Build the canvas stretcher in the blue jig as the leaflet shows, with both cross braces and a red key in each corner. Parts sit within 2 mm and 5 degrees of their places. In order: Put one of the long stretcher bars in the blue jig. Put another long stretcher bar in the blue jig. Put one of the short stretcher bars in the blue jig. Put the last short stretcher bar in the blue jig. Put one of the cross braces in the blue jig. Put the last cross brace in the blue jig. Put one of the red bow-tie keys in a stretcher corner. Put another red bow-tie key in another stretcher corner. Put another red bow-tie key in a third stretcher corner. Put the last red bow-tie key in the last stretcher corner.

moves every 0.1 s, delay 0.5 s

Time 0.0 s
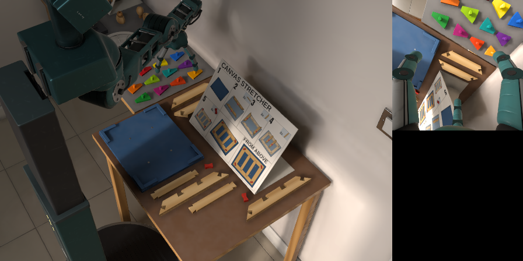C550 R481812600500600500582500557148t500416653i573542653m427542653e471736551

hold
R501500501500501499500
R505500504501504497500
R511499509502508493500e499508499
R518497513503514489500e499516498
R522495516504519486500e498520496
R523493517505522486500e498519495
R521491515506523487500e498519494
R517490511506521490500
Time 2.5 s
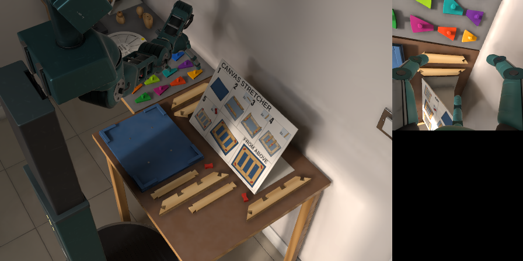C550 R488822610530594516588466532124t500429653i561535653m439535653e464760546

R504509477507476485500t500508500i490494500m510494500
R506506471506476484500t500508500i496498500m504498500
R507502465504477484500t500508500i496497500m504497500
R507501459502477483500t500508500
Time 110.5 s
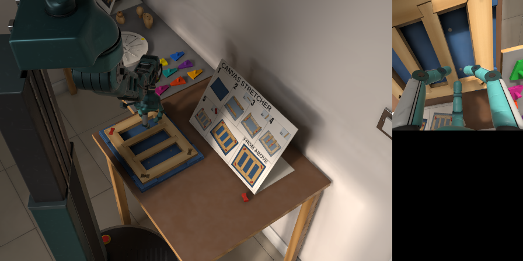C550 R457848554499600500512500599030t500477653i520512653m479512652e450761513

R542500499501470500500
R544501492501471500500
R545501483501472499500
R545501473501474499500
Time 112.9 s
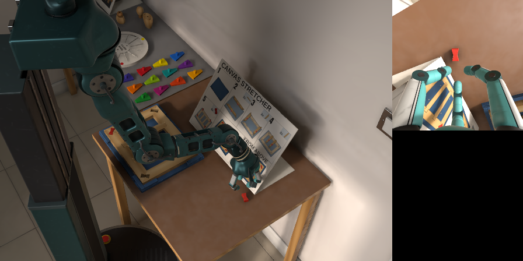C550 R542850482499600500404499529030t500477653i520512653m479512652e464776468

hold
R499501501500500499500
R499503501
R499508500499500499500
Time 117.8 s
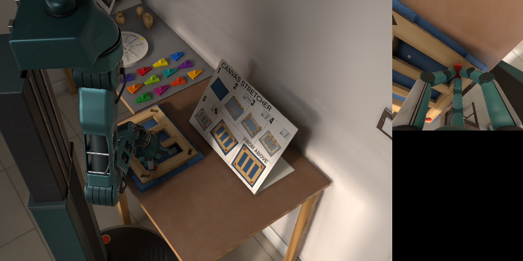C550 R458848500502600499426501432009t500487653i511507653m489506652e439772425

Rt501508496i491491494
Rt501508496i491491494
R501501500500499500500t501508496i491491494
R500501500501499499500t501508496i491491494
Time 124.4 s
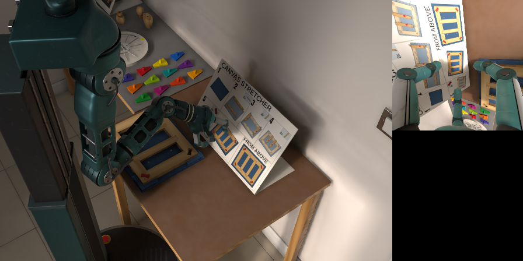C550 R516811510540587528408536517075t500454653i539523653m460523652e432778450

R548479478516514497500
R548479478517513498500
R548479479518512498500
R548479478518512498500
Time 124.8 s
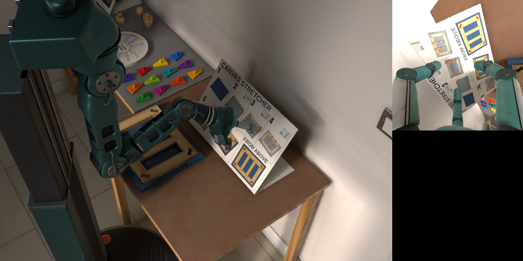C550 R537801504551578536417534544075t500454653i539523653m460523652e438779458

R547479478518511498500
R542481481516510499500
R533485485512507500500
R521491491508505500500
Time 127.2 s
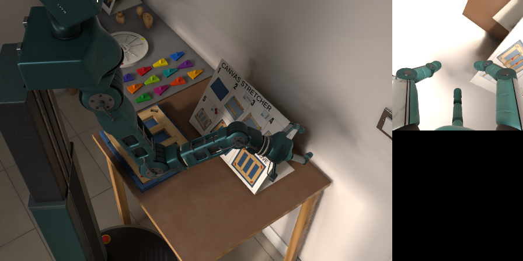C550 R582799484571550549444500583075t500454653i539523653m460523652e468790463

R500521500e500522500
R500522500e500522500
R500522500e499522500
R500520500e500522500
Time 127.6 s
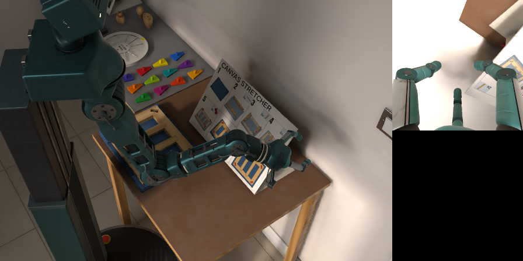C550 R582808484571550549444500583075t500454653i539523653m460523652e468799463

R500517500e501522500
R500510500e502516500
hold
R500500500
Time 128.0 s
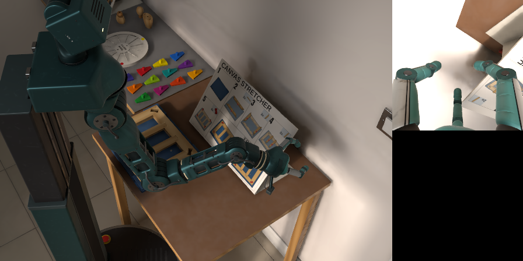C550 R582817484571550549444500583075t500454653i539523653m460523652e468808463

hold
hold
hold
R497501504
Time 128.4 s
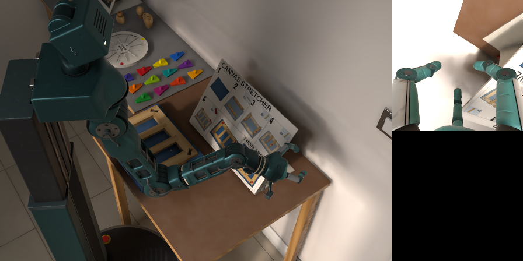C550 R582822484571550549444500583075t500454653i539523653m460523652e469816463

R495501507
R493500509
R493500510
R493500511
R492500513
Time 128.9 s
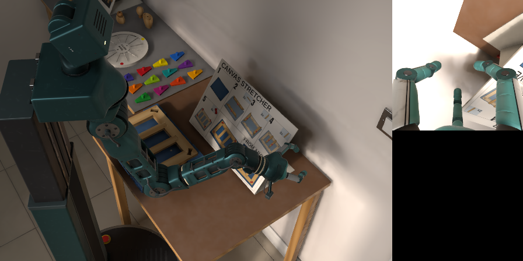C550 R582822484571550549444500583075t500454653i539523653m460523652e469816463

R489500516
R487501519
R486500521
R486500522i501501500
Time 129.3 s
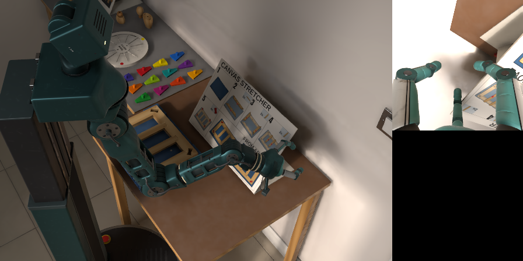C550 R579822488571550549444500583074t500454653i539523653m460523652e467817464

R485500522
R485501523
R485500523i502501500
R485500523
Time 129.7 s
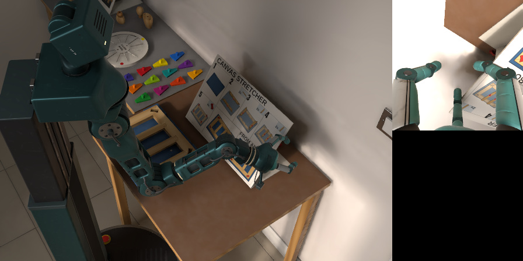C550 R574823494571550549444500583074t500454653i539522653m460523652e464818465

R485500522
R484501522i502501500
R485500522
R485500523
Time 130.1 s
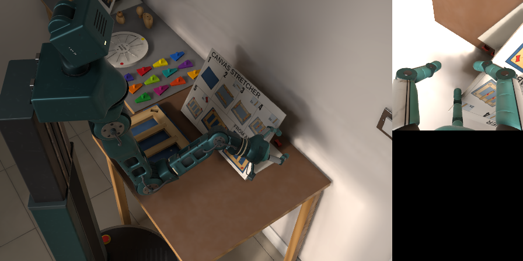C550 R568823503572550549444500583074t500454653i539522652m460523652e461818467

R486500522
R488500519i502501500
R493500511
hold
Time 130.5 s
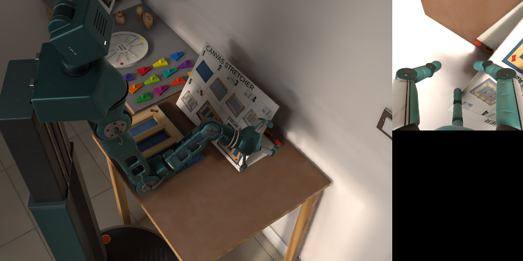C550 R562823512572550548444500583074t500454653i539523652m460523652e458819469

Ri502501500
hold
hold
R502500497
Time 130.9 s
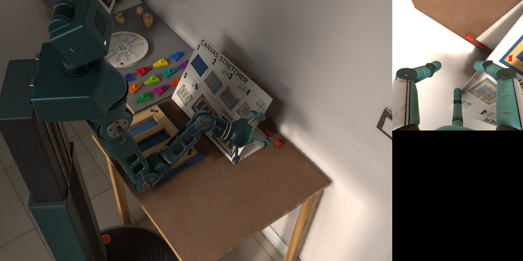C550 R557823520572550549444500583075t500454653i540523652m460523652e456819471

R504500493
R507500489i500500501
R509500488500499500500t500503500i498499500m502499500
R510502493498497501500t500509500i493496500m507496500
R511503500497494503500t500512500i490494500m510494500
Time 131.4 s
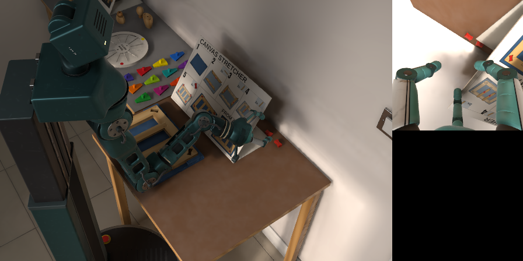C550 R557822521571550549444500583075t500454653i540523652m460523652e456819471

R515505506495490506500t500512500i490494500m510494500
R519507509493486508500t500512500i490494500m510494500
R521508510493484508500t500512500i489494500m510494500
R521509511494483507500t500512500i489494500m510494500
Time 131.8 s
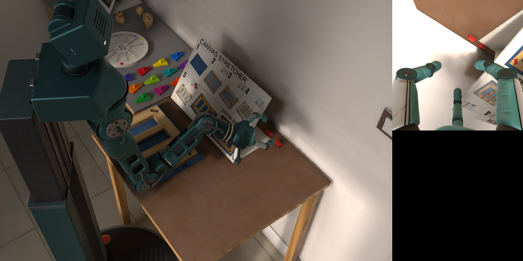C550 R559823517571550549443500582075t500455653i541524653m461523652e457819470

R520511512495482506500t500506500i489494500m509495500
R520513514495482506500t500504500i495497500m504497500
R519517517496481505500t500501500
R519520519497481504500t500505498i496498498m504498498
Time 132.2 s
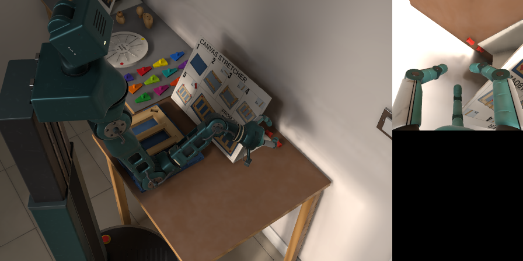C550 R565825519560558554433501574049t500469653i530517653m472516652e464817472

R518524522498481503500t500501500i498499500m502499500
R517526524499481502500t500503499i496498499m503498499
R515528524500482501500t500505498i493496497m506496497
R513527521501485500500t500499500i500500501m500500501
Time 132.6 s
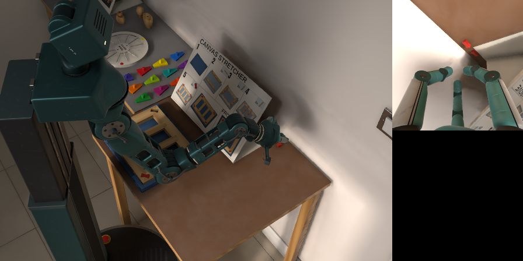C550 R572830524540568562417499555025t500480653i518511653m482510653e477812474

R508525513501490500500t500497501i502501501
R504521506500495500500m497502502
R501513501
hold
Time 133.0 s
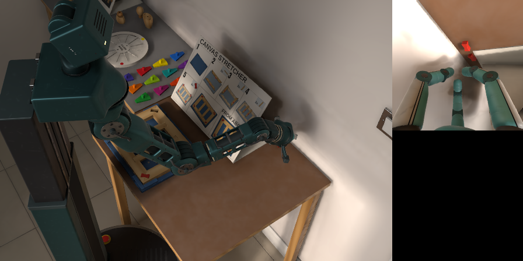C550 R579839533518571568405495530019t500483652i516509652m484509652e490804477

hold
R498505502
R498510502501500500500
R498512502
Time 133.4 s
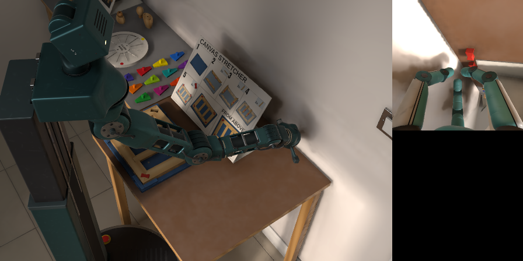C550 R583849539507571570401495515019t500482652i515509652m485509653e500794480

R500510500
R500508500
R500505499
R500502496
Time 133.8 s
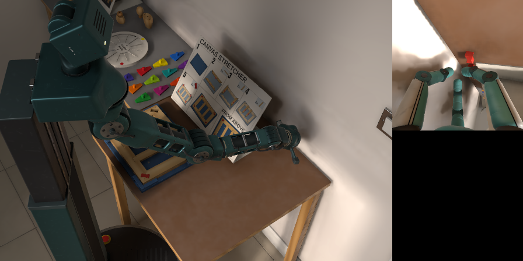C550 R583851539507571570401495515020t500482652i516509652m484509653e501794480

R499501492
R499501488
R499501484
R498501479i502501501
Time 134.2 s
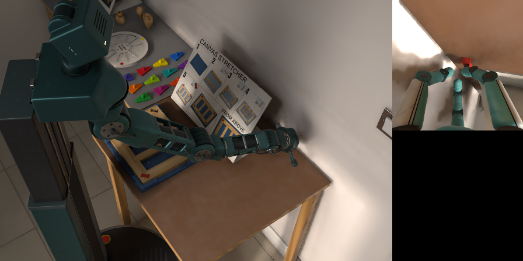C550 R582855540507570571401495515020t500482652i516509652m484509653e502792481

R497500475
R494500474
R491501473i503502501
R489501474
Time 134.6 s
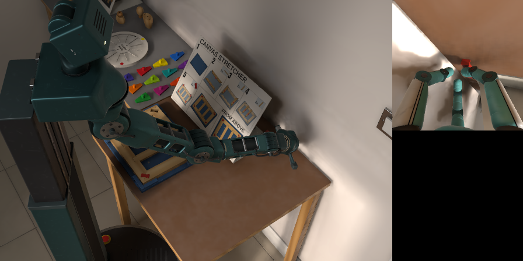C550 R582855537507570571401495515019t500482652i515509652m484509653e501794479

R488501474
R487501475i504502502
R486501475
R486501476
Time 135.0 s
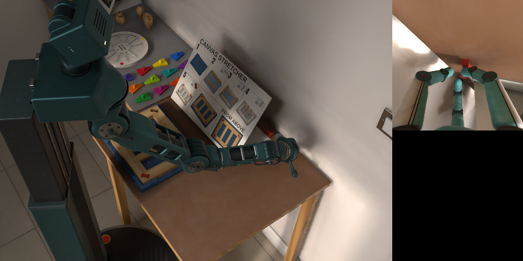C550 R581855528507570571401495515019t500482652i515509652m484509653e497799474

R485501476i504502502
R485501476
R486501476
R487502477i504502502
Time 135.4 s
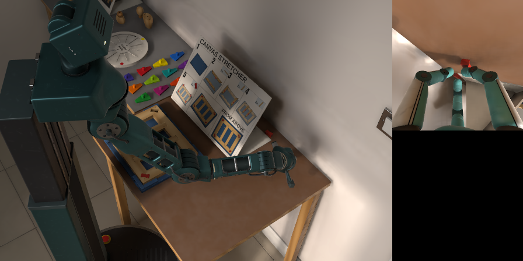C550 R576855517507570571401495515019t500482652i515509652m484509653e490805468

R488502480
R492502488i505503502
R497501495
hold
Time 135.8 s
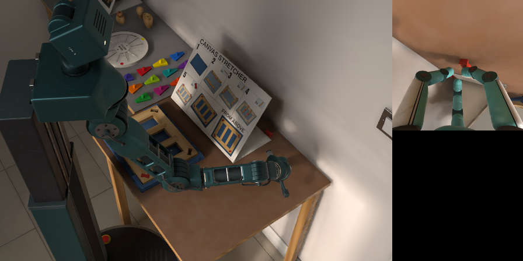C550 R570855507507570571401495515019t500482652i515509652m484509653e483810463

hold
hold
R500497501i506503502
R500493501
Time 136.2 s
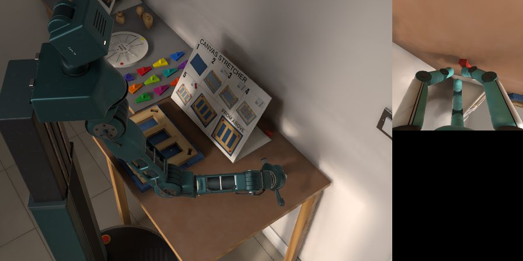C550 R566855499507570571401495515019t500482652i515508652m484509653e478813460

R501488501
R501484502i499499499
R502482509i496498498
R504483520
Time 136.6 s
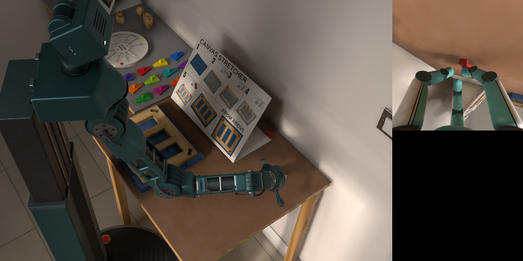C550 R566855499507570571401495515019t500482652i515509652m484509653e478813460

R507489536
R509495549
R510498557
R510499558
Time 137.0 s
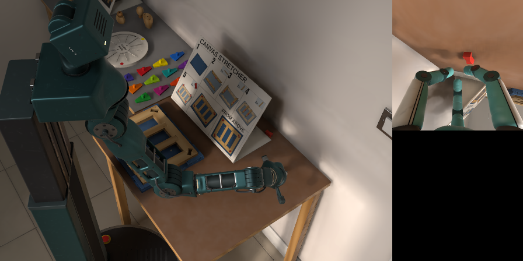C550 R566850499507570571401495515023t500482652i519511654m484509653e478813460

R510500558
R510500556499500500500
R509501554
R509503550
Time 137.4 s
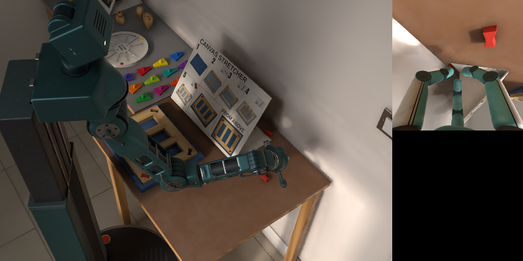C550 R569846515506570571401495514020t500482652i517510652m484509653e482811465

R506509536
R504512521
R501511507
hold
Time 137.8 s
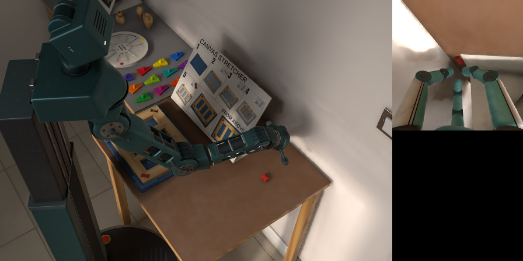C550 R573846538506571570401494514020t500482652i517510652m484509653e489805476

hold
hold
R500504500
R501508501
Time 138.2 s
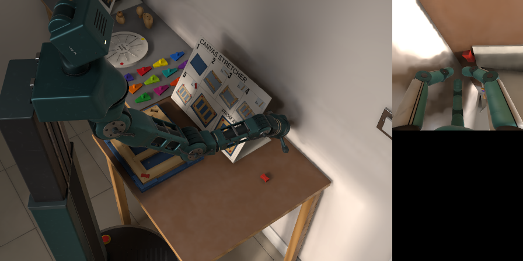C550 R575850552506571570401494514020t500482652i516510652m484509653e495797485

R501510501501501500500
R501509500
R500508499500500500500
R501505499
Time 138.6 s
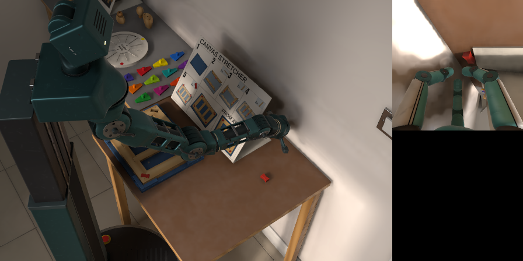C550 R575851552506571570401495514020t500482652i516510652m484509653e495797486

R503503497
R505502494
R507501490
R509501488
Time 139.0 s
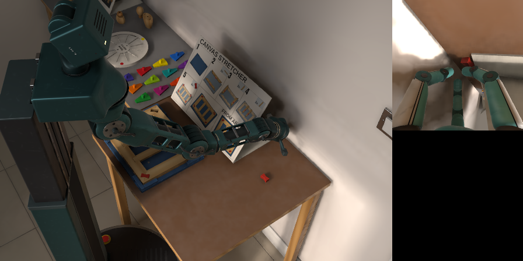C550 R575854552507570571401494515020t500482652i516510652m484509653e496796486

R512501484i502501502
R514501481
R511501476i503502502
R506501474
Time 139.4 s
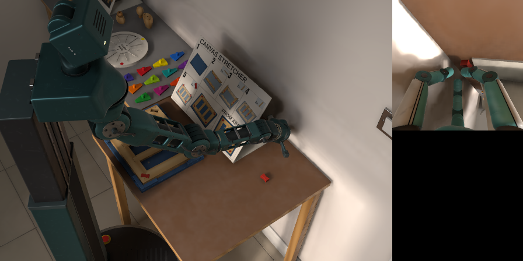C550 R576855550506571570401494515019t500482652i515508651m484509653e498794486

R498501474
R492501474i504503502
R487501476i505503502
R485501476
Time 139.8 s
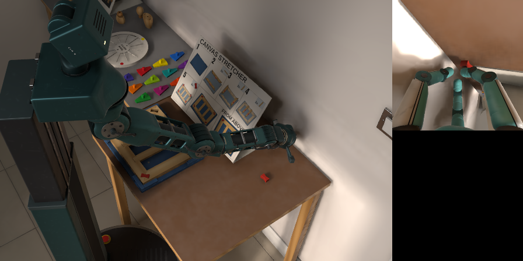C550 R581855544507571570401494515018t500482652i514508652m484509653e502791484

R484501477
R485500477i499500499
R484500478i498499499
R484499479
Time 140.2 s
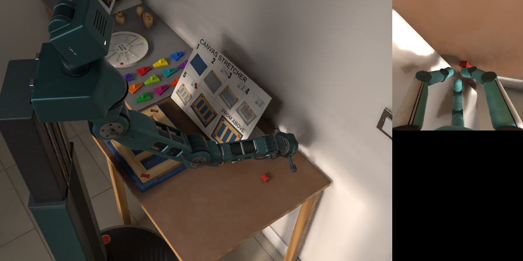C550 R581855533507571570401495515018t500482652i514508652m484509653e499797478

R485500480
R488500482
R492500489
R497500496
